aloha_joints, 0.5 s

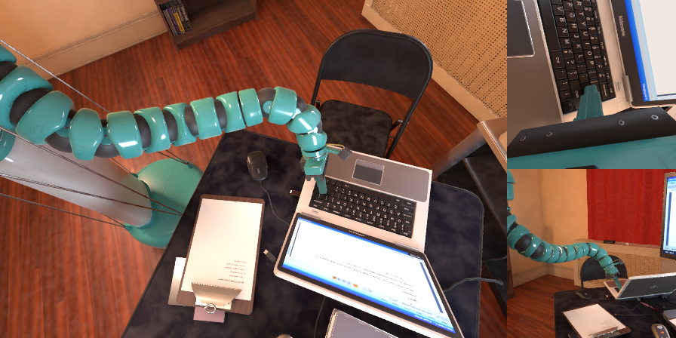R joints 53 16 -25 9 -66 -29 26, 670 -499 760, -1 -57 -82, -62 -64 45, 0. Torso joints 664. Camera 451 -685 1483, 7 43 -90, 91 -39 -12
[0.918, 0.275, -0.440, 0.148, -1.146, -0.499, 0.451, 0.00, 0.664]

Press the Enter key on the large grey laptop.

[0.914, 0.276, -0.436, 0.147, -1.139, -0.497, 0.455, 0.00, 0.664]
